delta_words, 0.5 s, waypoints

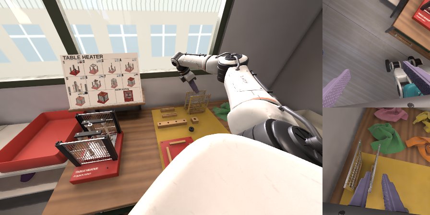R 241 356 675, 57 81 13, 25 -2 -97, 27. L -448 116 -149, 0 100 0, 63 0 78, 128. Base. Head -51 37. Camera 590, 0 60 80, 100 0 0

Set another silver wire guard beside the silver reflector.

R right 12 down 1 away 9 tipaway 1 cw 3 open 3 L right 0 B500500500 E500500
